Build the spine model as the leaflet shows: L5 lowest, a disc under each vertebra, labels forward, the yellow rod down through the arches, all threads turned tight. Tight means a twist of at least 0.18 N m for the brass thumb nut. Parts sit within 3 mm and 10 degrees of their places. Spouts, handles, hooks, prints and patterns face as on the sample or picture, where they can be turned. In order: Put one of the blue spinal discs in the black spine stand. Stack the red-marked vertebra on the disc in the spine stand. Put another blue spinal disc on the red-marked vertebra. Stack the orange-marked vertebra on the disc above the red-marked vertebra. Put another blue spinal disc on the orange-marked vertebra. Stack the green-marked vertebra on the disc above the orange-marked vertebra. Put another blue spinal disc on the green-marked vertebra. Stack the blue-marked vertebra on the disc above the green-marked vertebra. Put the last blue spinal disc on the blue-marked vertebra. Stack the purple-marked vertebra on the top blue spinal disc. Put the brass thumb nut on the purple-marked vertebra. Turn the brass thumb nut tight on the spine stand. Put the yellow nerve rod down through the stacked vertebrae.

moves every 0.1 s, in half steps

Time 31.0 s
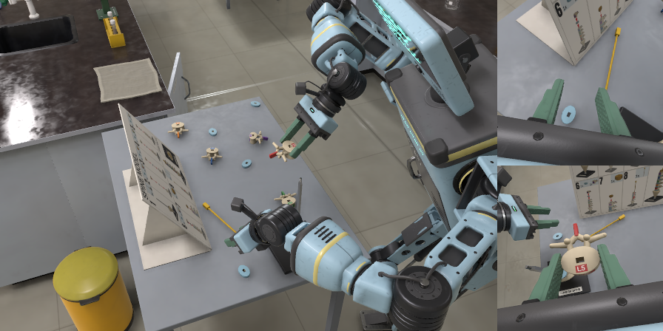C543 R520692467438574474461499592045e552642559 L486737434453574548571500570043e571689358

L521584476498532501500
L519570486500526500500
L513556491500520500500
L507532496500512500500
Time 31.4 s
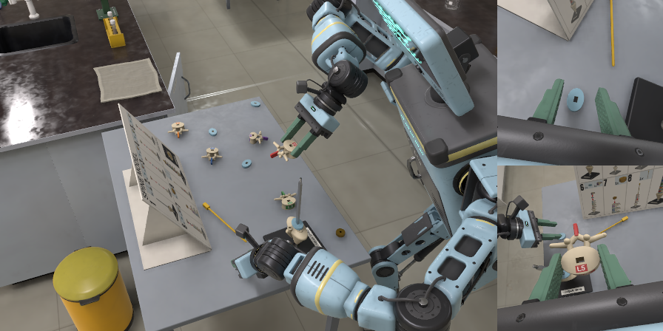C543 R521691466438574473460500592045e552642558 L490753430463574556584500555043e573699356

R498500501500498500500
hold
L500500500
R502502496
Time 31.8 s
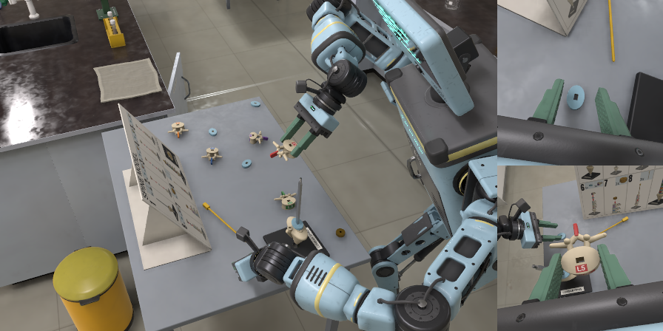C543 R520691467438574473459500591045e552642559 L490754430464574557585500553043e573700356

R507502475
R513502451
R517502435
R519502430e500492431
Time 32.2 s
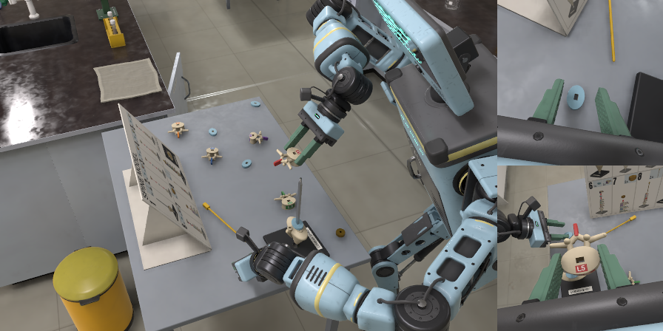C543 R523692458439574473459500591045e551641549 L490754430464574557585500553043e573700356

R515502439e504492438
R513502451
R508506472500498500500
R502508493
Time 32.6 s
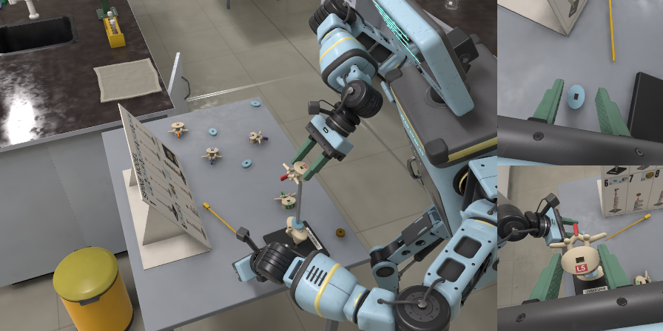C543 R526692447439574473459499591045e552640539 L490754430464574557585500553043e573700356

R498510501
R498510501
R500512500
R502514499
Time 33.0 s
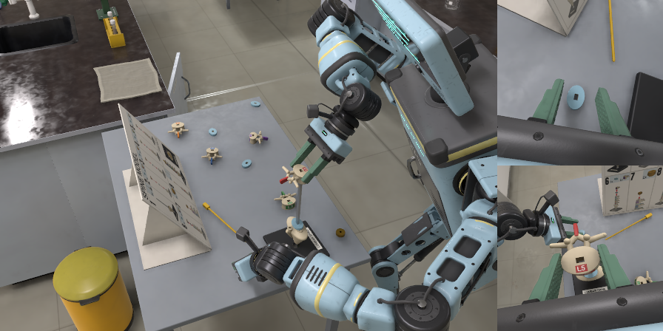C543 R526695447439574473459499591045e551642539 L490754430464574557585500553043e573700356

R500516500
R500516500
R500518500
R500522500
